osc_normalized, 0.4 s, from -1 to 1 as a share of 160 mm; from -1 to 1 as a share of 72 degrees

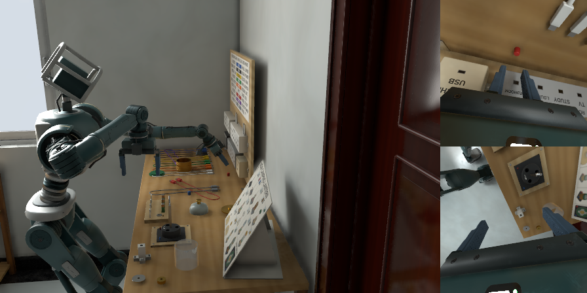R 327 -310 283, 0 0 -100, 99 -17 0, 110. L 713 356 79, 56 3 -83, -4 100 1, 31. Base. Camera 440 -1783 805, 11 95 -29, 99 -12 -1

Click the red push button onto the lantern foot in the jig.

[0.000, 0.000, 0.000, 0.000, 0.000, 0.000, -1.00, 0.070, 0.002, -0.200, 0.000, 0.000, 0.000, 0.44, 0.000, 0.000, 0.000]
